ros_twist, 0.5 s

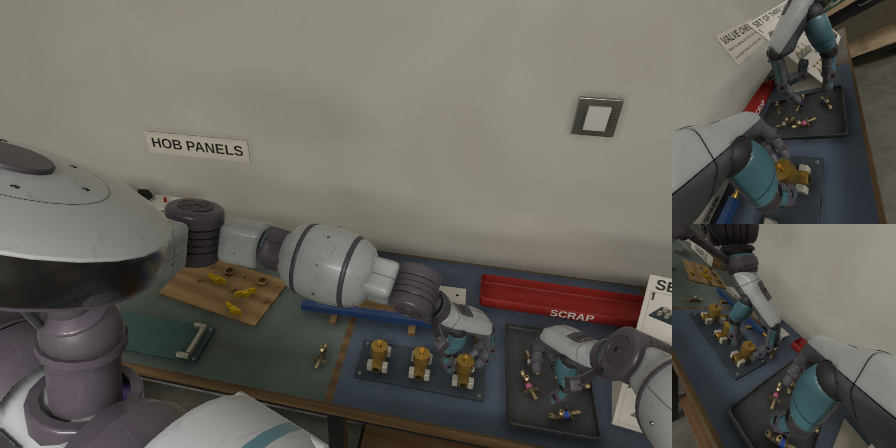R 689 -323 98, 3 12 -99, 70 70 11, 28, tips 21 24 153, 22 91 155, 9 54 93. L 679 -166 57, 0 0 -100, -83 56 0, 39, tips 21 -29 153, 33 -88 155, 9 -88 154. Base. Camera -62 -386 954, 66 47 -59, 56 -83 -3

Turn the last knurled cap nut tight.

right_twist: {linear: {x: 0.000, y: 0.000, z: 0.000}, angular: {x: 0.00, y: 0.00, z: 0.00}}
right_gripper: {position: 0.027}
right_thumb: {thumb_x: 0.000, thumb_y: 0.000, thumb_z: 0.000}
right_index: {index_x: 0.000, index_y: 0.000, index_z: 0.000}
right_middle: {middle_x: 0.000, middle_y: 0.000, middle_z: 0.000}
left_twist: {linear: {x: 0.000, y: -0.004, z: 0.002}, angular: {x: -0.01, y: -0.01, z: 1.66}}
left_gripper: {position: 0.039}
left_thumb: {thumb_x: 0.000, thumb_y: 0.000, thumb_z: 0.000}
left_index: {index_x: 0.000, index_y: 0.000, index_z: 0.000}
left_middle: {middle_x: 0.000, middle_y: 0.000, middle_z: 0.000}
cmd_vel: {linear: {x: 0.000, y: 0.000}, angular: {z: 0.000}}
